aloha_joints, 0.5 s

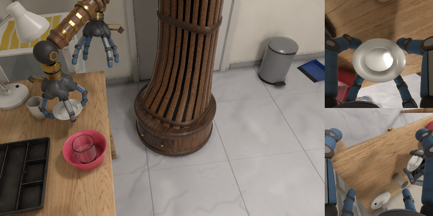R joints 95 36 -129 133 16 -79 61, 507 -136 149, 45 21 -87, 88 -27 39, 195, tips 0 -110 179, 109 0 179, 0 109 179, -109 0 179. L joints -51 64 90 49 -70 -73 65, 767 -75 83, 1 0 -100, -39 -92 0, 110, tips 0 65 179, 63 0 179, 0 -64 179, -65 0 179. Torso joints 476. Camera 1174 678 897, -57 -38 -73, -56 83 0
[-0.882, 1.122, 1.572, 0.858, -1.219, -1.269, 1.141, 0.56, 0.000, 0.065, 0.179, 0.063, 0.000, 0.179, 0.000, -0.064, 0.179, -0.065, 0.000, 0.179, 1.664, 0.621, -2.254, 2.314, 0.281, -1.372, 1.063, 1.00, 0.000, -0.110, 0.179, 0.109, 0.000, 0.179, 0.000, 0.109, 0.179, -0.109, 0.000, 0.179, 0.476]

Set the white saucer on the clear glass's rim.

[-0.750, 1.182, 1.543, 0.915, -1.240, -1.355, 1.040, 0.48, 0.000, 0.062, 0.178, 0.060, 0.000, 0.178, 0.000, -0.060, 0.178, -0.062, 0.000, 0.178, 1.664, 0.621, -2.254, 2.314, 0.281, -1.372, 1.064, 1.00, 0.000, -0.110, 0.179, 0.109, 0.000, 0.179, 0.000, 0.110, 0.179, -0.109, 0.000, 0.179, 0.476]
